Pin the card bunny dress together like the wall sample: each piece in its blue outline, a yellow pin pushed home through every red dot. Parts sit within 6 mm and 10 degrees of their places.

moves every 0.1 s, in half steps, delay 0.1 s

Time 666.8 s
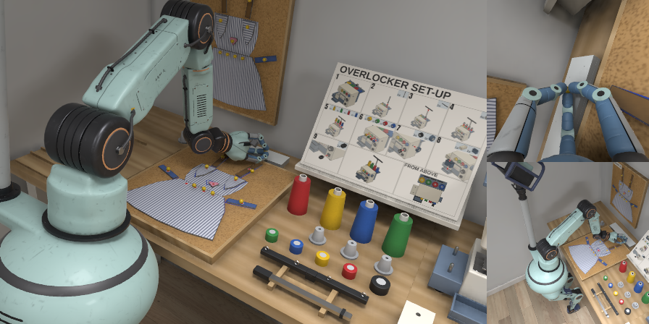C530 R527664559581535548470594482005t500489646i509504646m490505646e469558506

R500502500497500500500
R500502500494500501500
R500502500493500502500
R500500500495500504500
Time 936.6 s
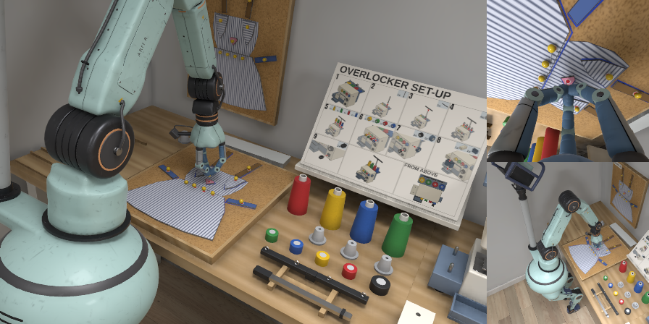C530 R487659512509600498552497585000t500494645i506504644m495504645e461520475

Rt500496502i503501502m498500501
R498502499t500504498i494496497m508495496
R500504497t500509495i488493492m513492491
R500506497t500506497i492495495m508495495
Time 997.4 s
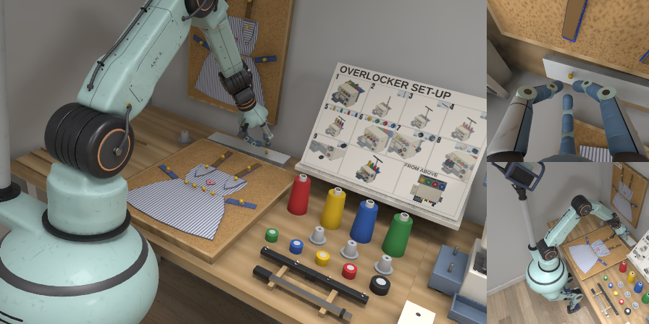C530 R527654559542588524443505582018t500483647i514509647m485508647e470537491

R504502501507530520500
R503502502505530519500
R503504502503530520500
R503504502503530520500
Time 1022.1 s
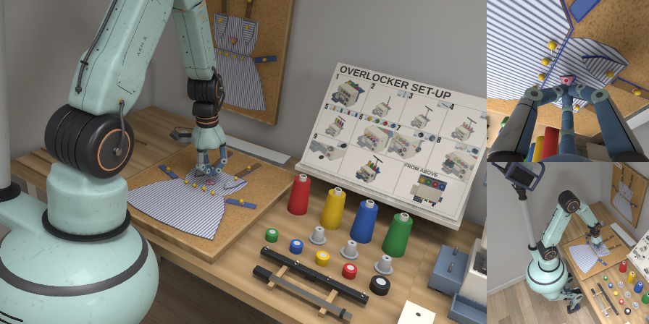C530 R488659511512599503551491586000t500493644i505504645m494503645e461520474

R499500494508500496500t500515491i479487484m522488483
R498500496508500496500
R497502498505500496500
R500502500i480487483
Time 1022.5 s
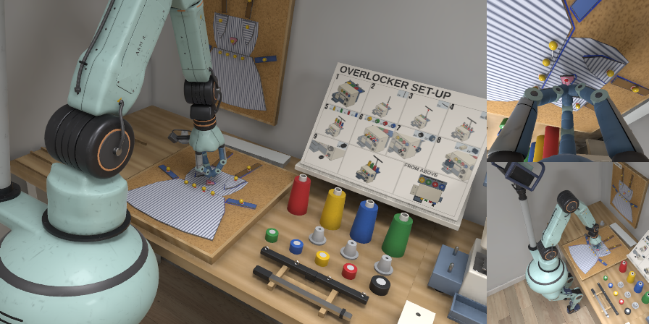C530 R488659511514599508551486585000t500494644i504504645m494503645e460519473

Rt500515490i478486481m523487481
Rt500514491i480487483m522488483
hold
hold
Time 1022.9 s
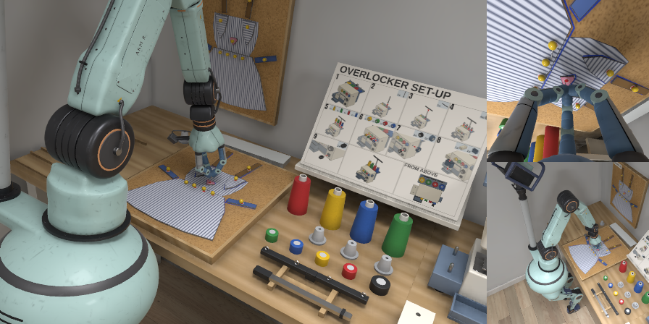C530 R488659511515599508551485585000t500494644i504504645m494502645e460519473

R500498500
R500496500
R500496500
R500496500
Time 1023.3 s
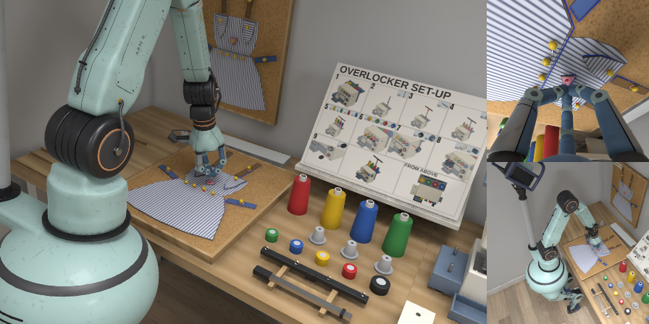C530 R488658511515599508551486585000t500494644i504505645m493502646e460518472

R500496500
R500494500
hold
Rt500511494i486489489m518491488
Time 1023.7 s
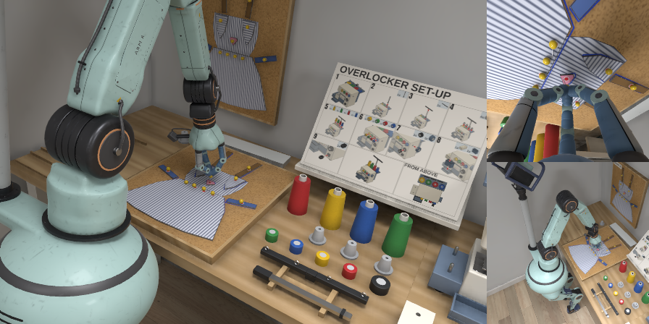C530 R488657511515599508551485585000t500494644i503504644m494502645e459518471

Rt500513492i483487485m521489484
Rt500515491i481486484m523489483
Rt500500502i500498502m503500501
hold
Rt500501502
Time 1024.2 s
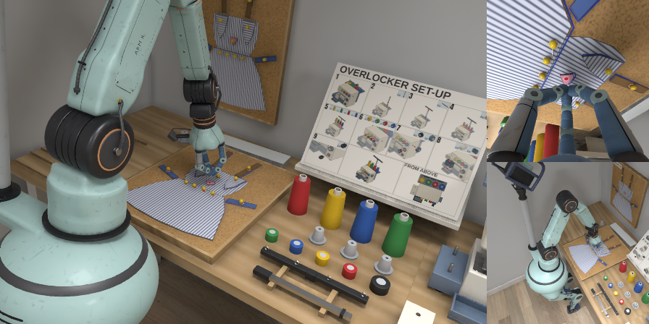C530 R488657511515599508551486585000t500493646i505505646m492502647e459518471

R500504500498500503500t500501500i498497499m505499498
R500508500497500508500t500504498i494495496m508497496
R500514500493500512500m509497496
R500518503492500517500t500504498
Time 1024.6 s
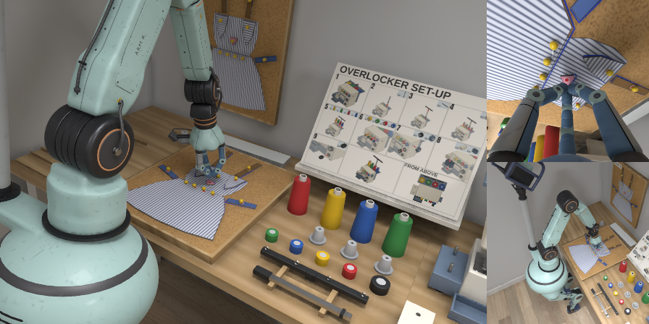C530 R488659511511599506551489585000t500492647i505504647m492503648e461519473

R499518502492500517500m508497496
R500512500493500512500
R500506500497500508500
hold
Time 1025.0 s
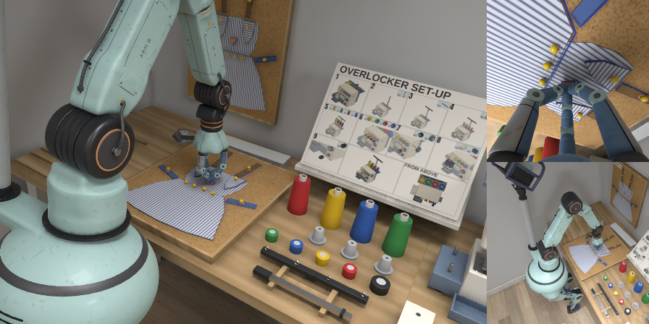C530 R487662511501600500552499586000t500492647i505504647m493503648e465522476

hold
hold
R500502500
R500504500
R500504500m507498496
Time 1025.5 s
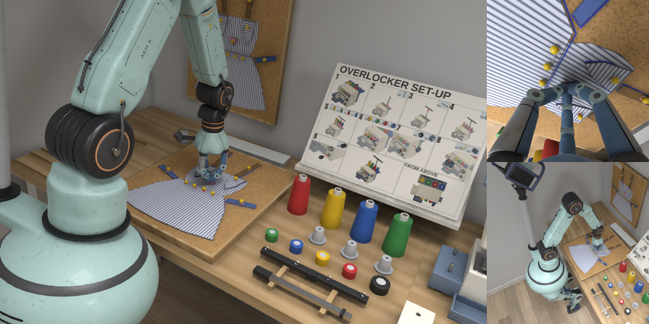C530 R487662511500600501552500586000t500492647i505504647m493503648e465523476

hold
R500502500t500503498
R500504500
Ri495496497
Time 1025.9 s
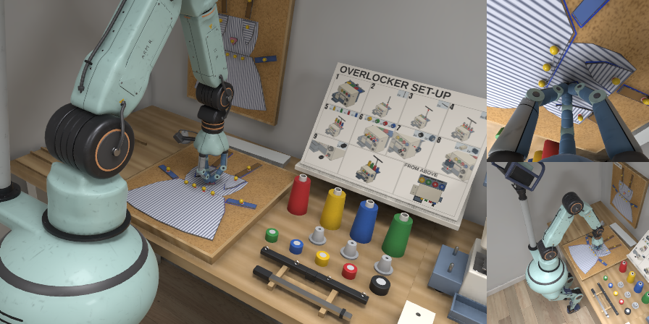C530 R487663511500600501552500586000t500492647i505504647m493503648e465523477

R500502500
R500502500
R500504500
hold
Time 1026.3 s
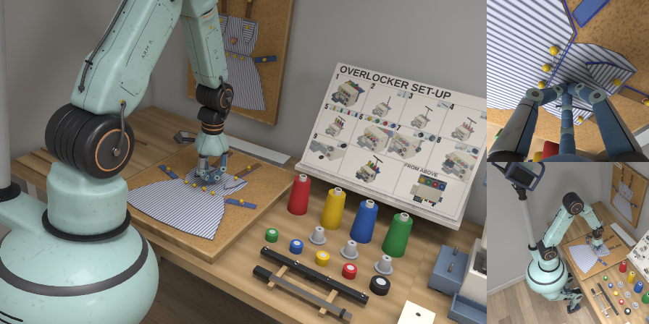C530 R487663511500600501552500586000t500492646i505504647m493502647e465523477

R500500500
Ri496496497
Rm506498497
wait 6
R500502503500496500500t500503498
R501502506500492500500
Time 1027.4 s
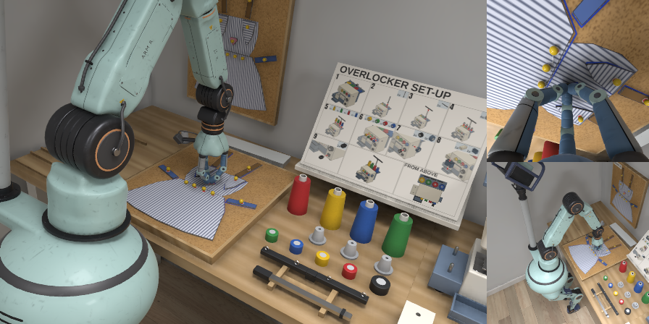C530 R487663511500600501551500586000t500492646i506504647m493502647e465523477

R502500507500492500500
R502502504500492500500m506499497
R502502504500492500500
R502502504500494500500
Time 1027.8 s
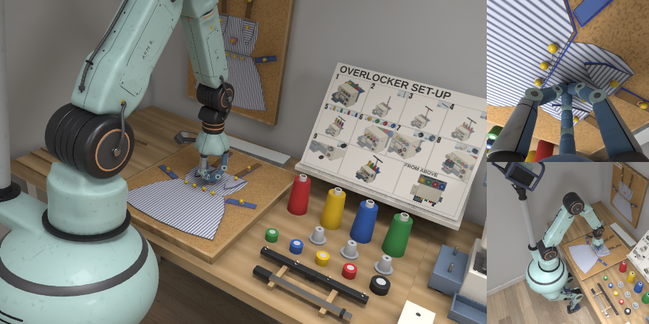C530 R488664512500600501545499589000t500492646i506504647m493502647e466524478

hold
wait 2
R500498500i496496497
R500494500500498500500
R502488501500492500500
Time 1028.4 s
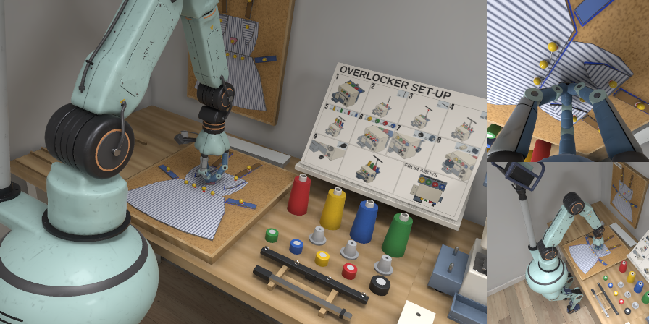C530 R488663512500600501544499590000t500492646i506503647m493502647e465524477

R503484502500484500500
R505478504497476500500
R505472504497470500500
R504476505500474500500
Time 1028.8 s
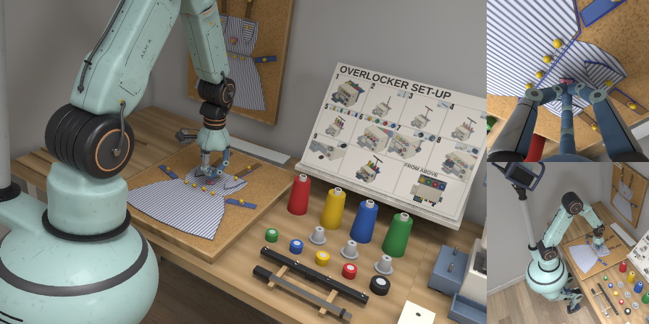C530 R489659513500600499531500595000t500492646i506503647m493502647e464521475

R505482504500480500500t500503498
Ri497496497
R500498500m505499497
Rt500503499
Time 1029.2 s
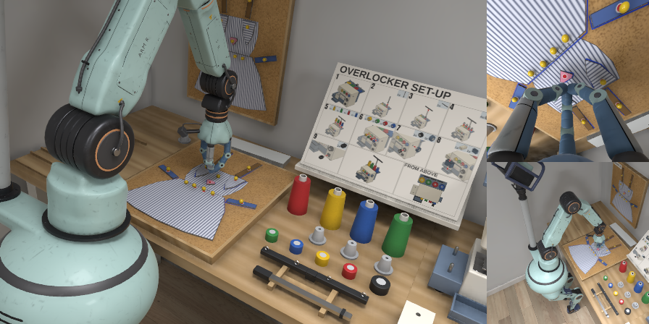C530 R489656513500600499520501598000t500491646i506503646m493502647e463520474

hold
hold
R503500502500484500500t500501499i498497498m504499498
R504500505500468500500t500497499i503500499m499502499
R505502506502456501500t500491500i509504500m493506500
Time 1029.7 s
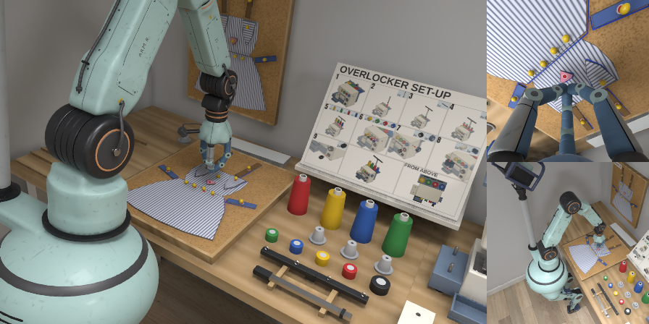C530 R490656514500600499511501599000t500491646i506503646m493503647e463521474

R507502508502446501500t500490501i511505501m491507501
R507500508500442500500t500493501i508505501m492505501
R507500508500442500500
R507500508500442500500i501501500m499501500
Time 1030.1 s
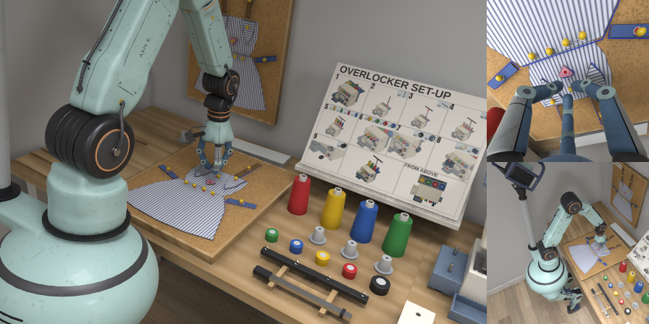C530 R491656515500600500471500596020t500482646i516508647m485509647e464521475

R508500506500442500500t500501500
R507500508500442500500i499500500
R505502506500444500500
R504502505500454500500m501499500
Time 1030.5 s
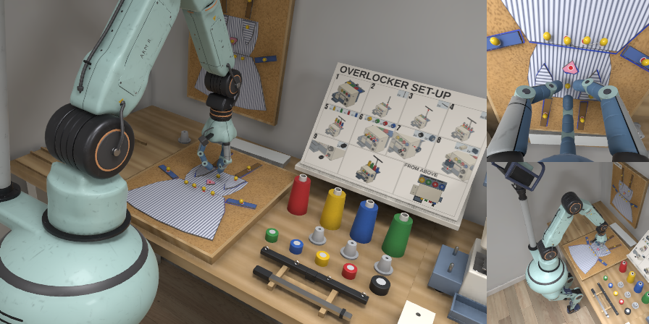C530 R492656517500600500434501575020t500482646i516508647m484509647e465522476

R505500504500466500500i499500500
R503500502500482500500
hold
hold
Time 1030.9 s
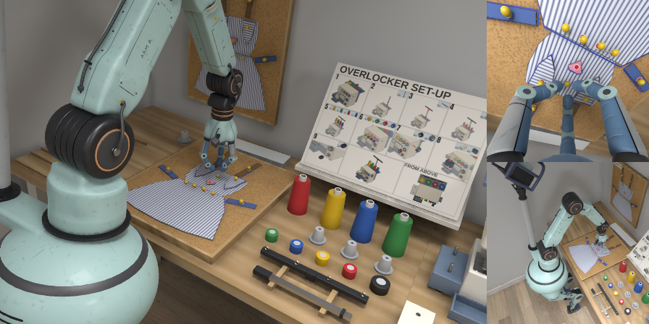C530 R493656518500600499419501559018t500483646i515508646m485509647e465523476

hold
R500498503500510500500
R500500503500522500500
R500502503500540500500
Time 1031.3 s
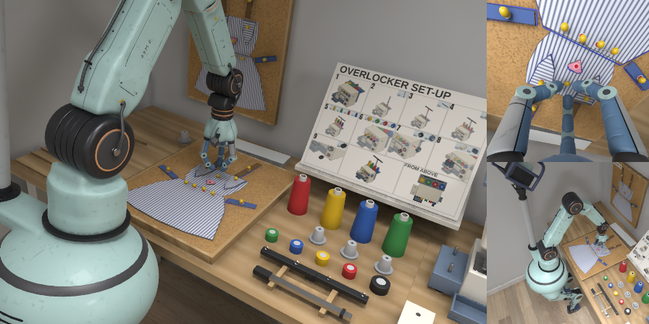C530 R493656518500600499424501565018t500483646i515508646m485508647e465523476

R500504503500556500500
R500504503500562500500
R499502502500564500500
R500502500500564500500
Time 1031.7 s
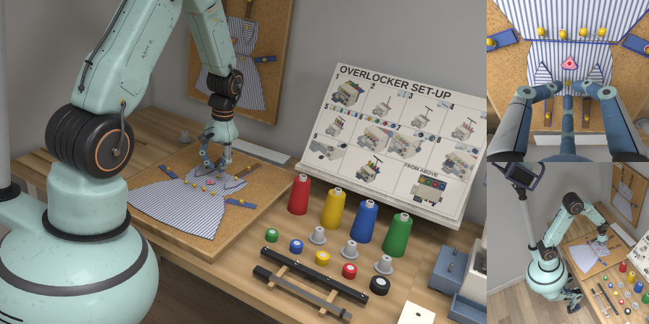C530 R493657519500600499460500591018t500483646i515508646m485508647e465523477

R500502500500564500500
R502504501500564500500
R500504503500562500500
R500502503500562500500
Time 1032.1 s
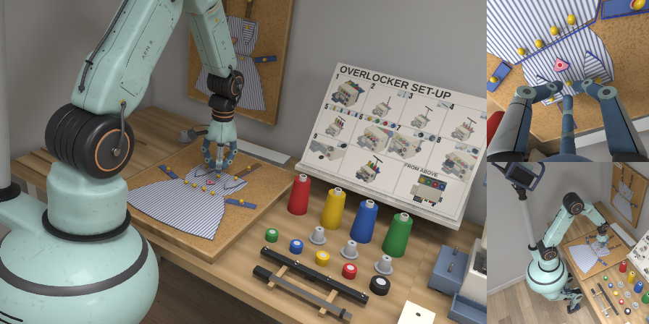C530 R493658519500600500507500600018t500483646i515508646m485508647e466524477

R499502502500560500500
R500502500500550500500
R500502500500538500500
R500502500500522500500
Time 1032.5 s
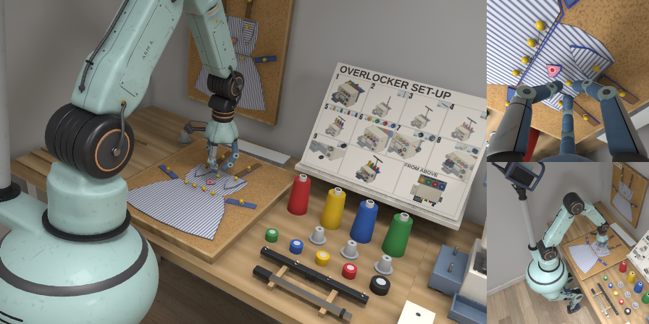C530 R493658519499600500543500590018t500483646i515508646m485508647e466524477

hold
hold
hold
R502510501
R500520503
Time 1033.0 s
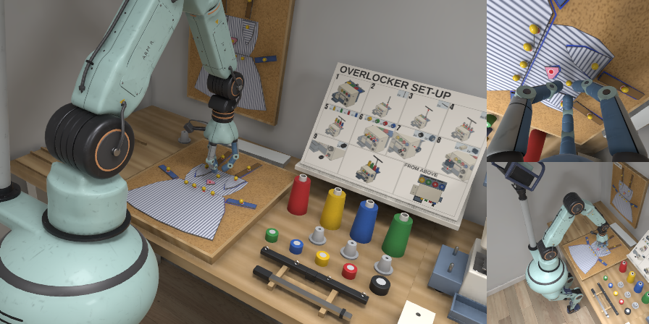C530 R493658519499600500546500589018t500483646i515508646m485508647e466524478

R500524503498498499500
R500520503
R500512500
hold
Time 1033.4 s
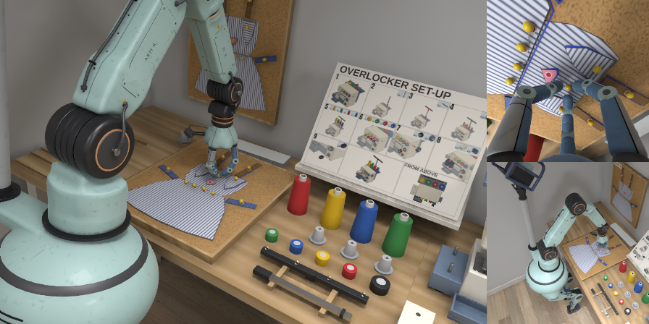C530 R493663520500600499546501589018t500483646i515508646m485508647e468527481

hold
hold
R502502501
hold
R500502500
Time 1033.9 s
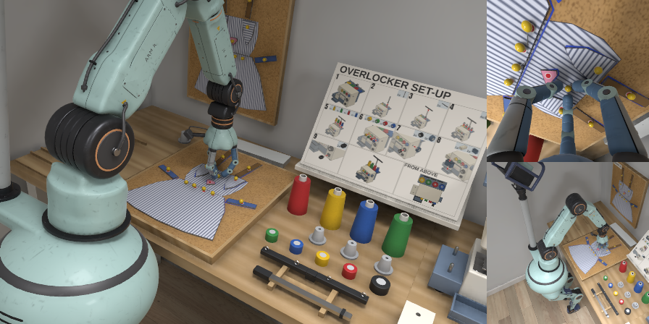C530 R493663520500600500545500589018t500483646i515508646m485508647e468527481

R500504500
R500504500
R500504500
hold
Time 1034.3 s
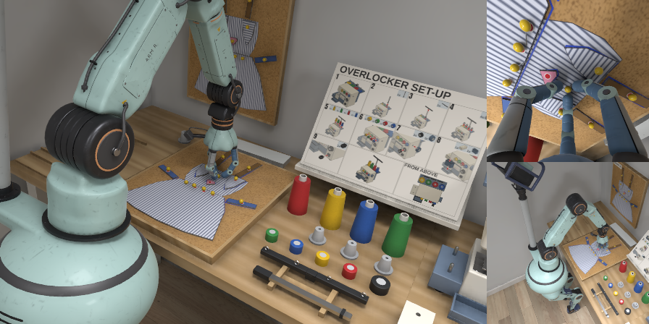C530 R493664520500600500545500589018t500483646i515508646m485508647e468528481

R500504500
R500504500
R500504500
R500500500
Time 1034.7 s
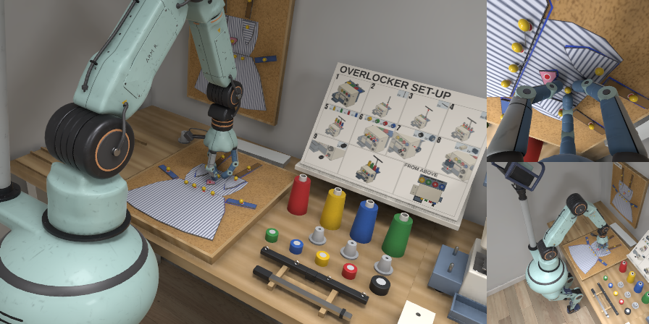C530 R493665520500600500545500589018t500483646i515508646m485508647e468528482

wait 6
R500502500t500504500i496498500m505498500
hold
Rt500504500i496498500m505497500
Rt500505500i496498500m505497500
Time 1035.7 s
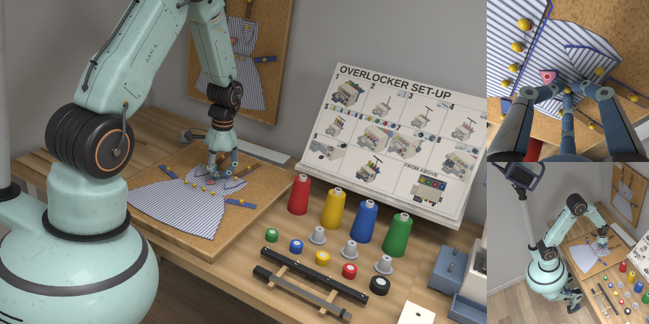C530 R493665520500600500545500589010t500486646i512507647m489506647e468528481

Ri496498500m505497500
Ri499500500m501500500
Rt500502498i495497497m505497497
R498504499500500500500t500506496i491495494m509495494
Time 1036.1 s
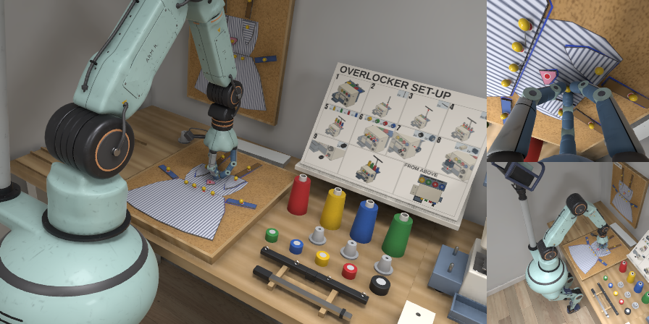C530 R493664520500600500545500589007t500488647i511506647m491506647e468528481

Rt500507496i490494494m510494494
hold
hold
Rt500506497
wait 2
R500498500
R500492500
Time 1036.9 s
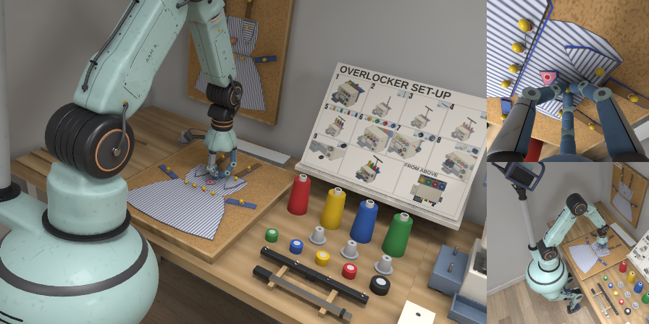C530 R493665519500600500545500589006t500489646i510505646m491505646e468528481

R500480500
R500468500
R500464500
R500470500
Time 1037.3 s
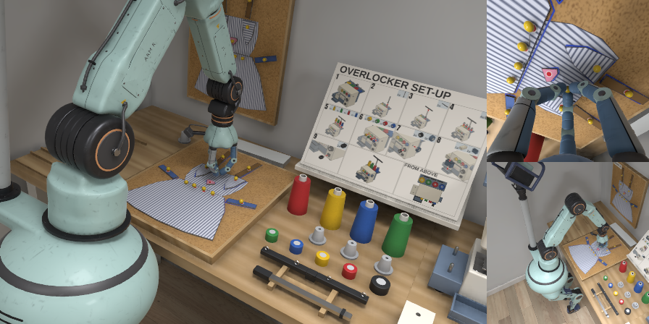C530 R493660519500600500545500589005t500489646i510505646m491505646e466524478

R500482500
hold
hold
hold
R503498502500490500500
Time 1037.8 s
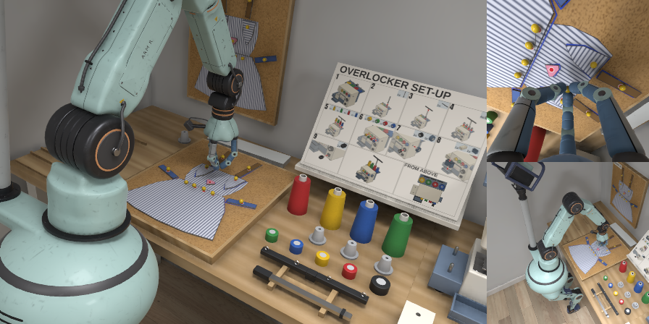C530 R493656519500600500545500589005t500489646i510505646m491505646e465523477

R506496505500478500500
R509494505500470500500
R511494506500466500500
R511494506500464500500
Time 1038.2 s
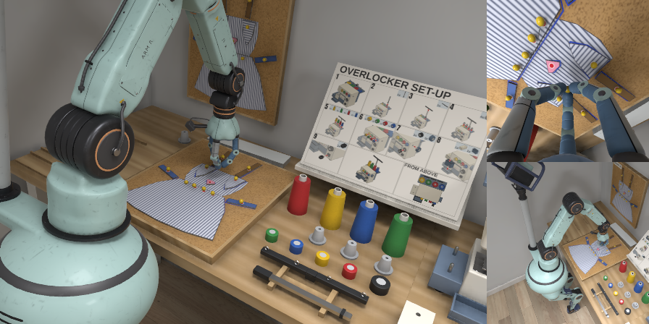C530 R495655520500600500529500596005t500489646i510505646m491505646e466523477

R511494506500464500500
R511494506500464500500
R511494506502464501500
R511494506502464501500
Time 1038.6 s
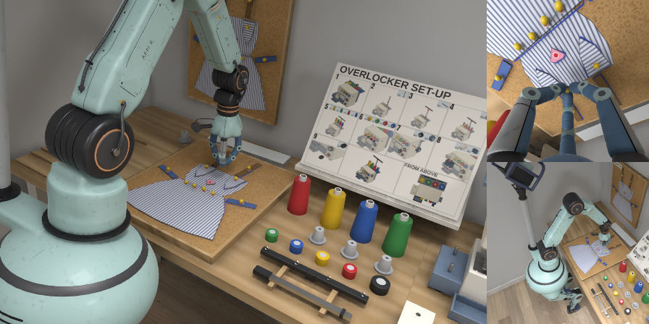C530 R497654522500600500502500600005t500489646i510505646m491505646e466523477

R512494507500464500500
R512494507500464500500
R511494506500464500500
R509496505500464500500
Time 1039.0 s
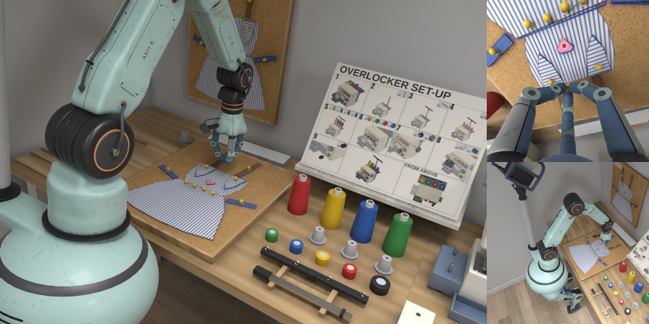C530 R500653523500600500475500597005t500489646i510505646m491505646e467524477

R511496506500464500500
R512494507500464500500
R511494506500464500500
R511494506500464500500
